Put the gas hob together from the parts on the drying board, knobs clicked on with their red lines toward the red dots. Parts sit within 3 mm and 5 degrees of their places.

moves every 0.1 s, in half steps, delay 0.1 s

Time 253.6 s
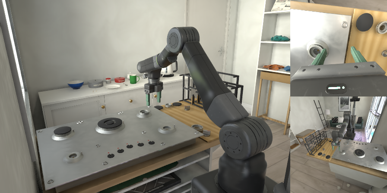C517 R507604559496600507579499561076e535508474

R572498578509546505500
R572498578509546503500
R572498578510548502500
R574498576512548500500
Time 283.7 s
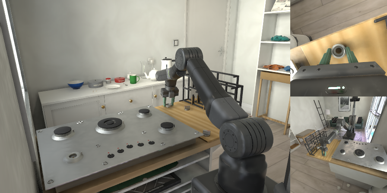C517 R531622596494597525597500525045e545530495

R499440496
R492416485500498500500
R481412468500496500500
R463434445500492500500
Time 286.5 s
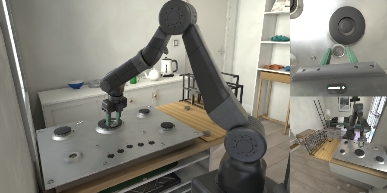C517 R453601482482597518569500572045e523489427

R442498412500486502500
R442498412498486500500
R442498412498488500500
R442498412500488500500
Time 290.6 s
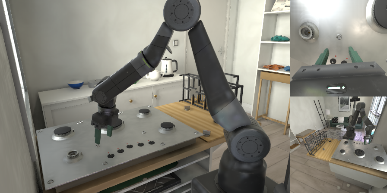C517 R452604452481598510551501586062e526485416

R598500548497500494500
R599500550
R599498550499500496500
R599498550499500494500
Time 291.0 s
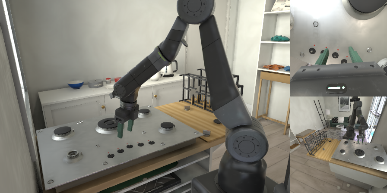C517 R473604463483598509550501586062e537481420

R599500550497500494500
R599500550
R599498550499500496500
R599498550499500494500
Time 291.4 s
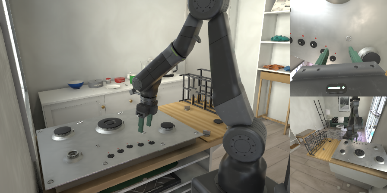C517 R495604474486599507550501586062e546479423

R597500550
R597500550497502496500
R599500550497502494500
R597500550499500494500
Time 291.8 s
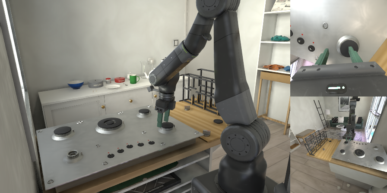C517 R516604485489599505551501586062e553478427

R597500550499500494500
R599498550
R599498552499500496500
R597498552499500494500
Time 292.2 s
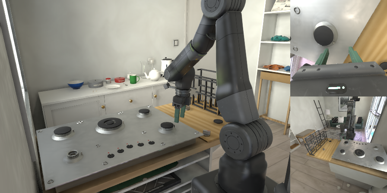C517 R537604496491600504551501586062e559478432

R597500552499500494500
R597500550497500494500
R597500550497500494500
R597500552
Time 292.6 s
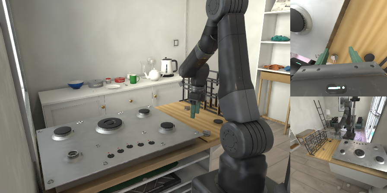C517 R559604507494600502551501586062e564480440

R597500552499500496500
R597500550499500494500
R594500548499500494500
R587504543499500494500
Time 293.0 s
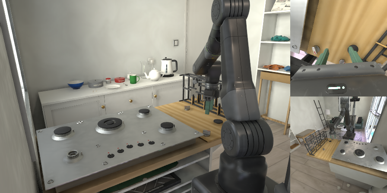C517 R580604519497600501551501586062e570484450

R561520529
R531532516500500498500
R509522505
R502506500
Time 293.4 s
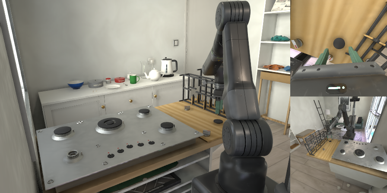C517 R594608526499600499550501586062e576488459

hold
hold
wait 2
R497498496
R495498495
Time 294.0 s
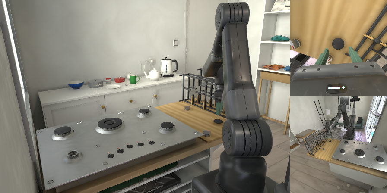C517 R594609526500600500551500586062e576489460

hold
hold
hold
R500518498
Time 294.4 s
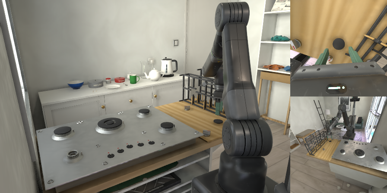C517 R594609526500600500551500586062e576488460

R500536498
R500546498
R500546498
R500540498
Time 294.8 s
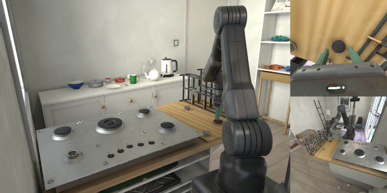C517 R594617526500600499551501586062e576491464

R500532498
R500518498
hold
hold
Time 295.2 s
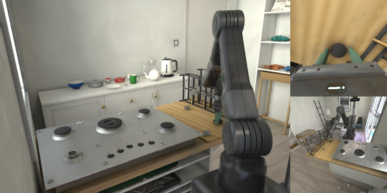C517 R594623526500600500551501586062e576494469

R499498496502500500475
hold
hold
hold
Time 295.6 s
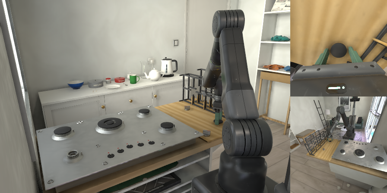C517 R594623526500600500551500586062e576494468

hold
hold
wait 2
R500470498
R498440498
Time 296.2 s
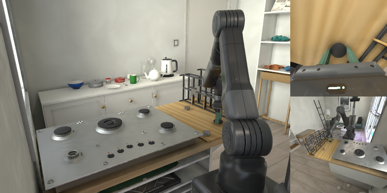C517 R594623526500600500551500586049e576494468

R487416492
R471408484
R445426470
R421456457
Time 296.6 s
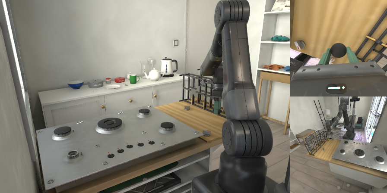C517 R590605524500600501551499586049e574487457

R408480451
R405492450
R405498448
R405500448
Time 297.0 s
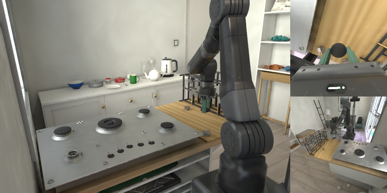C517 R570601513500600501551499586049e567481445

R403500450
R403498450
R405500450498500500500
R405500450
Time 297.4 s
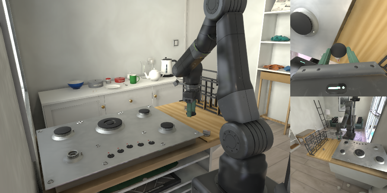C517 R549601502500600501551499586049e561479437

R403500450
R403498450
R405498450
R405500450
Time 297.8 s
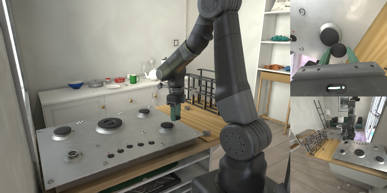C517 R528601491501600500551500586049e555478431

R403500450
R404500452
R404500452
R403500450
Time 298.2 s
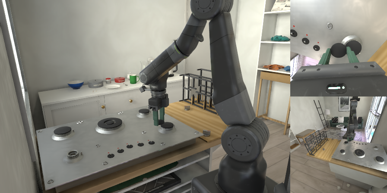C517 R507602480501600500551500586049e548479427

R405498450
R406498452
R404500452
R403500450
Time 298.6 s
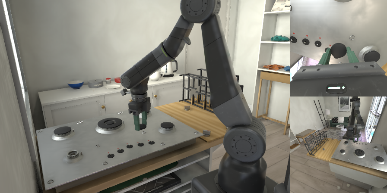C517 R488601470500600500551500586049e539481424

R403500450
R406500452
R406498452
R406498452
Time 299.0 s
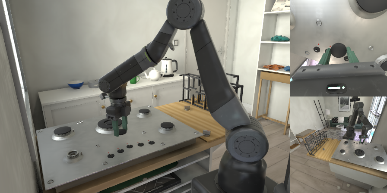C517 R464602458500600500551500586049e528485421

R408498451
R408498451
R408498451
R408500451
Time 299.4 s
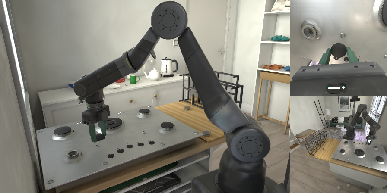C517 R443601447500600500551500586049e516491417

R410498451
R416500454
R441514469
R469526482
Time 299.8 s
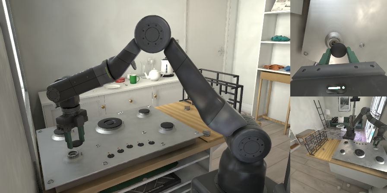C517 R424602436500600500551500586049e504500413

R489518494
hold
hold
hold
hold
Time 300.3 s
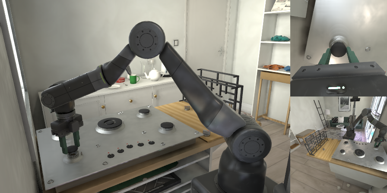C517 R421606435500600500551500586049e499503412

hold
R504498501
R506498501
hold
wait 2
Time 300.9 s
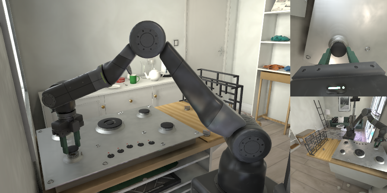C517 R421606435500600500551500586049e500503412

R502506500
R504514499
R504514499
R504510499
R504506499
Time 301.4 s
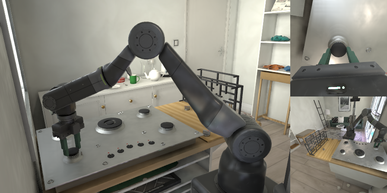C517 R421608435500600500551500586049e499504412

hold
hold
hold
R502498500502500500511
hold
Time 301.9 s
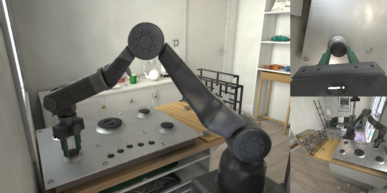C517 R422609435500600500551500586049e499504412

hold
hold
hold
hold
R504486499500500500464
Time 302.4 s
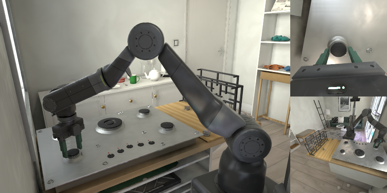C517 R422609435500600501551499586060e499504412

R510464502
R536460511
R573478525
R594494536500498500500
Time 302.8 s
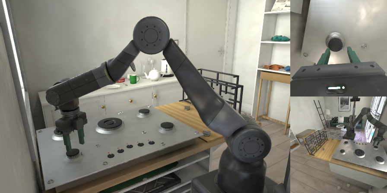C517 R427603437500600501550499586043e503501412

R601498537
R602498535
R602498535500498500500
R603498537
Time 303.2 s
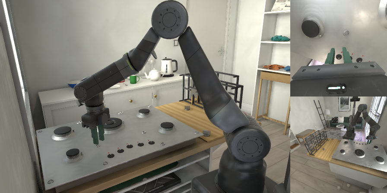C517 R449603445500600500550500587024e516491415

R601498537
R601498537500498500500
R601498537
R603498537
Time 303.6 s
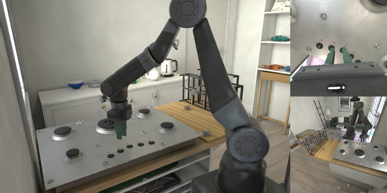C517 R471603454499600500548500588024e529484418

R602500535
R600500535500498498500
R601498537
R601498537
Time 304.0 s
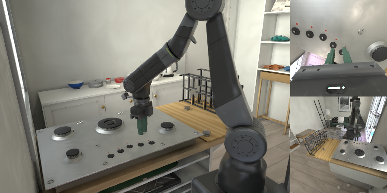C517 R493603462500600500547500588024e542480420

R601498537502498500500
R601498537
R603500537
R601500537500498498500
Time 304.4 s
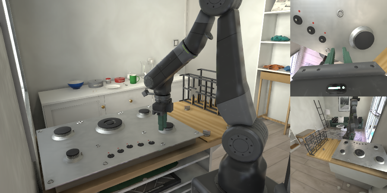C517 R515603470499600500546500589024e553477420

R599500538
R601498537
R601498539502498500500
R601498539
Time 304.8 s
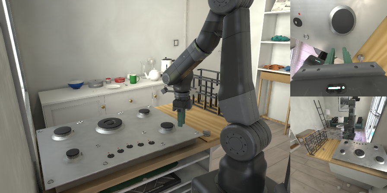C517 R534603478500600500546501589024e560476422

R601500537
R599500538500498498500
R597500538
R579510530
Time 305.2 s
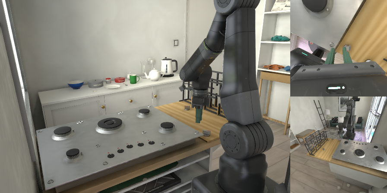C517 R559603487499600500544501590024e565476425

R549526519
R522526511
R507512505
R500502500
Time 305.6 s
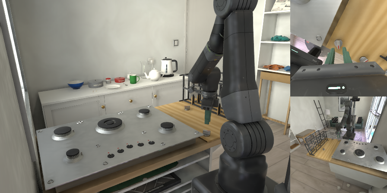C517 R569608491499600500544501590024e567477432

hold
hold
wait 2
R498500500
hold
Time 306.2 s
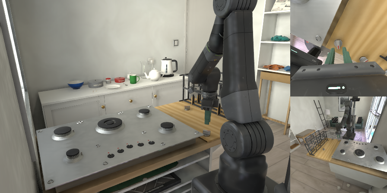C517 R568608491500600500544500590024e567477432

R498500498
hold
hold
R500518498
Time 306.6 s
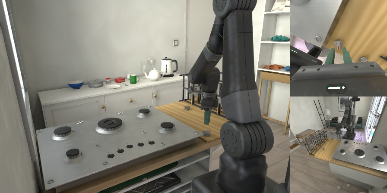C517 R568608491500600500544500590024e567477433

R500536498
R500546500500502500500
R502546500
R502542498500502500500
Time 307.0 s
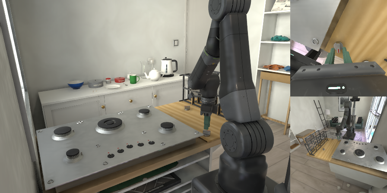C517 R568616491500600500545500589024e565479439

R500534498
R500518498502502500500
R500504498
hold
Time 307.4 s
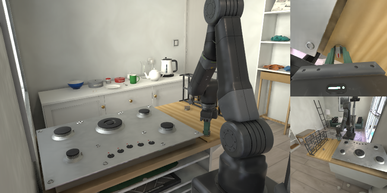C517 R568622491500600500546500589024e563482446

R500500498500500500477
hold
hold
hold
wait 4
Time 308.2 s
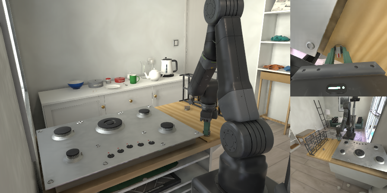C517 R568622491500600500546500589022e563482446

hold
hold
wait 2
R500470498
R498440498500498500500
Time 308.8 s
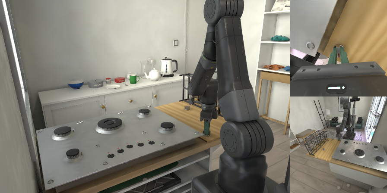C517 R568621491500600500546500589011e563482446

R489418492500492500500
R476412485500484500500
R454434477500468500500
R434466467500456500500
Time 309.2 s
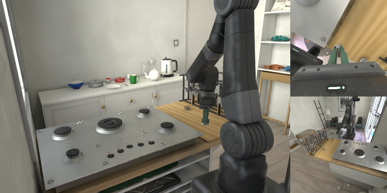C517 R564604488500600501537499593011e566476429

R426488465498452500500
R426498463498450500500
R426502463500450502500
R426500463500450502500
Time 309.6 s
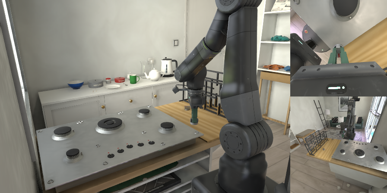C517 R548601481501600500501500600011e565475420

R426500465498450500500
R426502465498450500500
R426502465500450502500
R426500463500450502500
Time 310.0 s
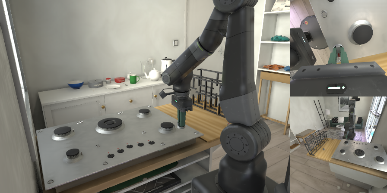C517 R532602473501600500464500593011e562475418

R426500463498450502500
R426500465498450502500
R426500465500450502500
R426500465500450500500
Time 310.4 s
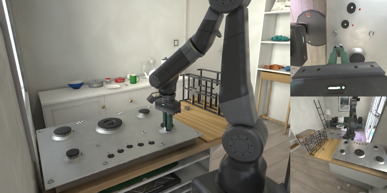C517 R516601464500600500431500573011e558475416

R426500465498452500500
R426500465498452502500
R428502464500450502500
R428500464500450500500
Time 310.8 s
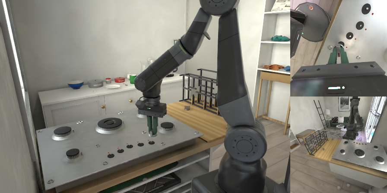C517 R499601457500600500409500542011e551477416

R428500464498452500500
R428500464498452502500
R428498464500450502500
R428498462500450500500
